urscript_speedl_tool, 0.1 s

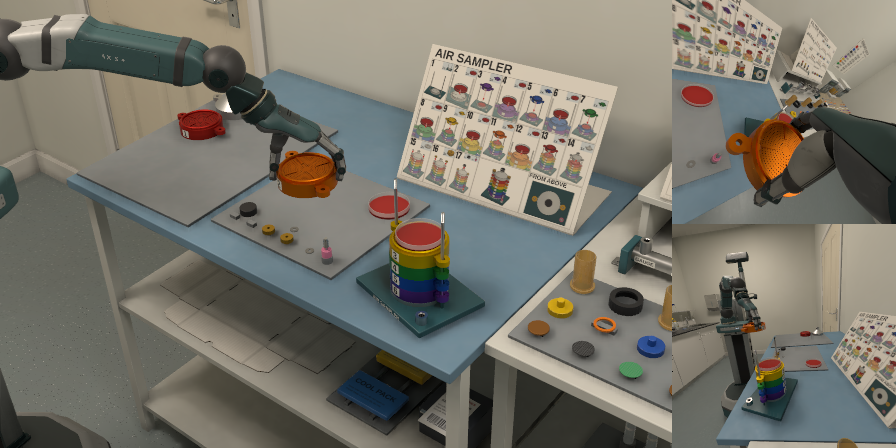R -106 834 1395, 0 100 0, 100 0 -7, 96, tips 15 -3 125, 21 113 119, 4 112 121. Base. Camera 1085, -3 56 83, 100 6 0

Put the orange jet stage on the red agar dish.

speedl(in_tool([0.000, 0.000, 0.000, 0.00, 0.00, 0.00]), a=5)
rq_move(27)
set_thumb([0.000, 0.000, 0.000])
set_index([0.000, 0.000, 0.000])
set_middle([0.000, 0.000, 0.000])
set_base([0.297, 0.002, 0.15])
